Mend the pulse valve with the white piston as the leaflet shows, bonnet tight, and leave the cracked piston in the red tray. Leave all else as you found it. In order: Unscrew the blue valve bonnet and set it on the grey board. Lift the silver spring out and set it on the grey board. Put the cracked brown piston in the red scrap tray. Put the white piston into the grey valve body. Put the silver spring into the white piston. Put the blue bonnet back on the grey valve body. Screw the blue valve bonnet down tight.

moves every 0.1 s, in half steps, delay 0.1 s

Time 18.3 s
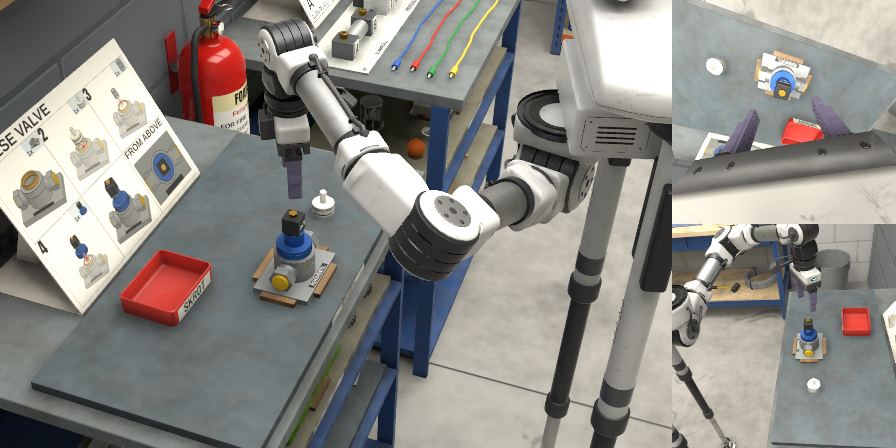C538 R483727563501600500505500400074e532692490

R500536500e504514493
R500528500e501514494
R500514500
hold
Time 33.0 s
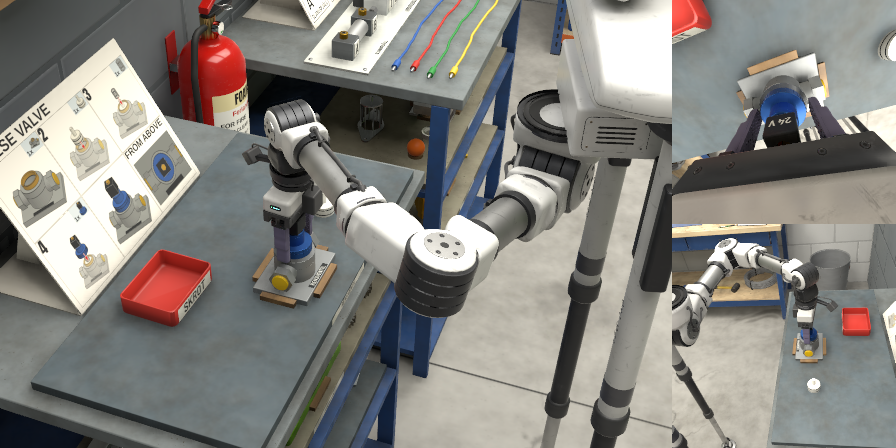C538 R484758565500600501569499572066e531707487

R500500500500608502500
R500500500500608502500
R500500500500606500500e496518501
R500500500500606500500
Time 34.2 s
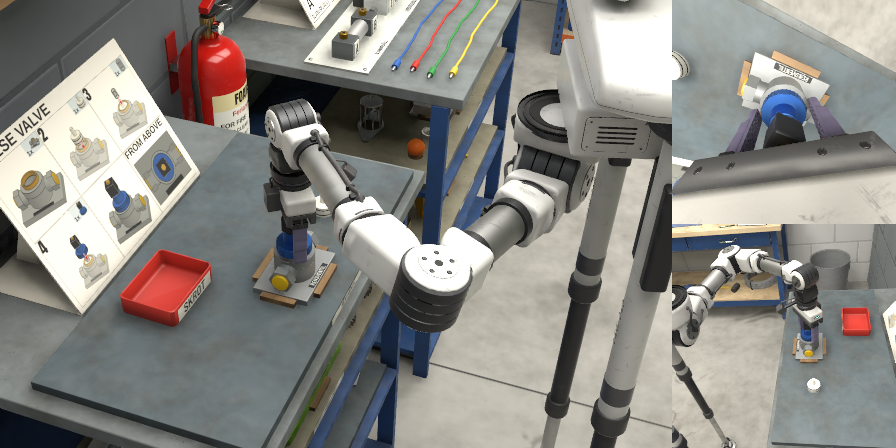C538 R484758565500600500505500400066e530714488

R500498500500582500500e498510502
R500500500500540500500
R500500500500510500500
hold
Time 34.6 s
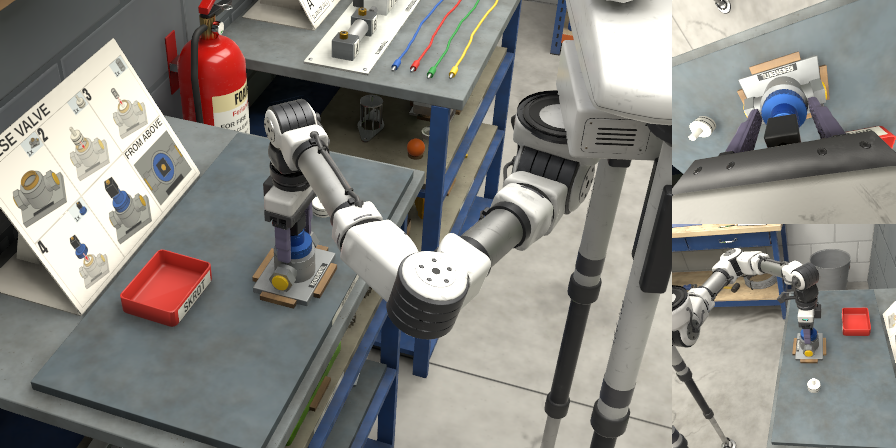C538 R484758565500600500458500409066e529715488

R500500500500498500478
hold
R500500500500500500500
hold
hold
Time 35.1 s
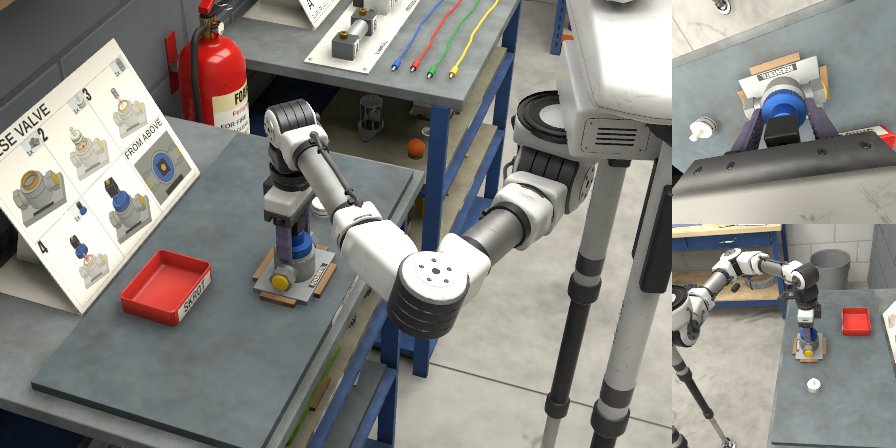C538 R484758565500600500458500409057e529715488

hold
R500500500500476500500
R500500500500434500500
R500500500500404500500e505482497
R500500500500394500500
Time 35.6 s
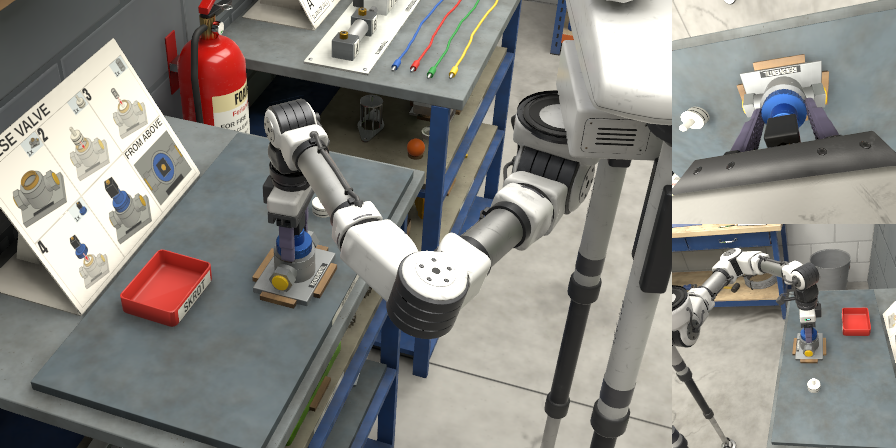C538 R484758565500600500490500401057e530713488

R500500500500392500500e504478499
R500500500500392500500
R500500498500392500500e504484499
R500500498500394500500e507480497
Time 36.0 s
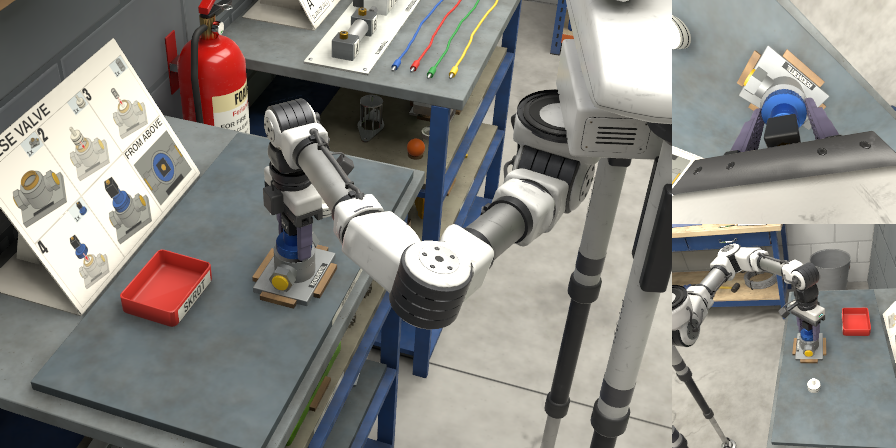C538 R484758565500600500565500424057e530709488

R500500498500394500500
R500500498500392500500e506476499
R500500498500392500500
R500500498500392500500e506474501
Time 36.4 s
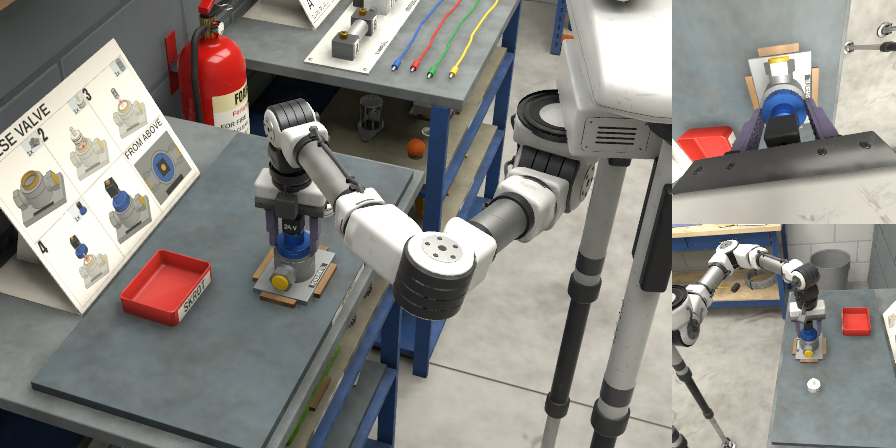C538 R484758565500600500600500495057e531704488

R502500498500394500500
R502500498500394500500e505474503
R502500498500392500500
R502500498500392498500e507470504
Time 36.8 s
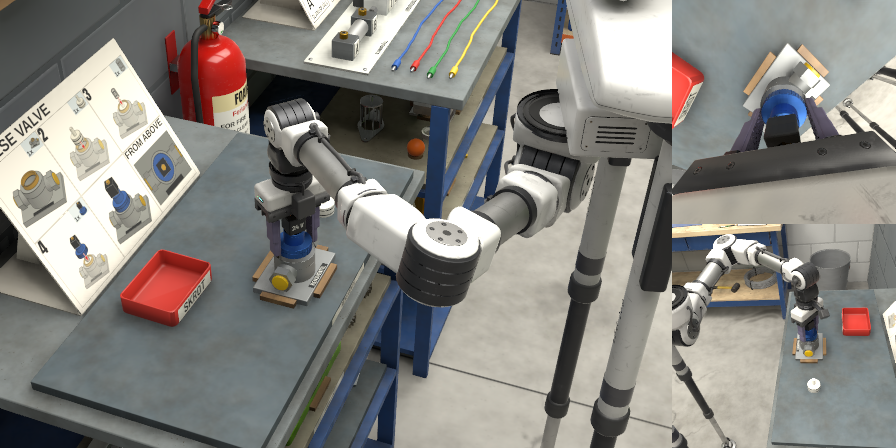C538 R484758565499600500565500576057e533699488

R502500498500394498500
R502500498500394498500e507468505
R504500499500392498500
R504500499500392498500e507466507
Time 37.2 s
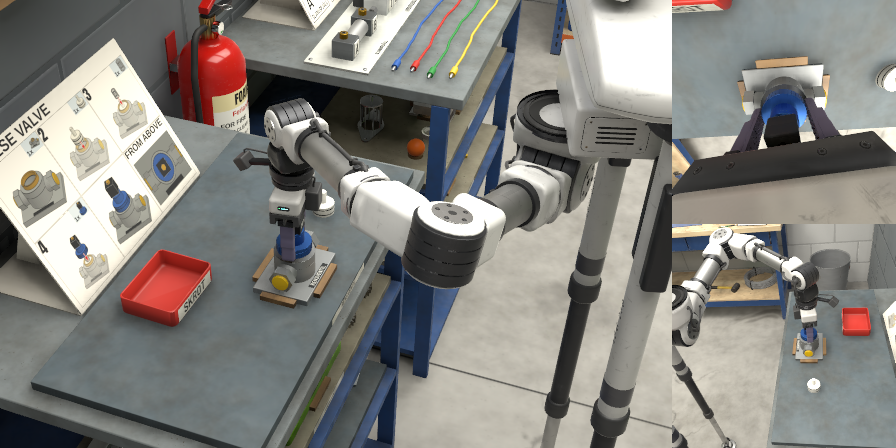C538 R484758565499600500501500600057e534692489

R504500501500394498500e502490502
R504500501500394498500e498508498
R502500500500394498500
R502500500502392498500e500506498
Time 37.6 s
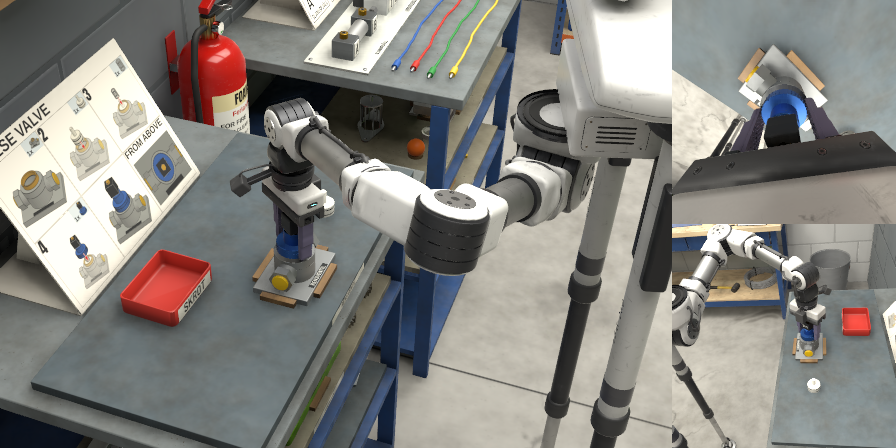C538 R484758565500600500428500570057e534690490

R502500500500416500500
R502500500500460500500
hold
hold
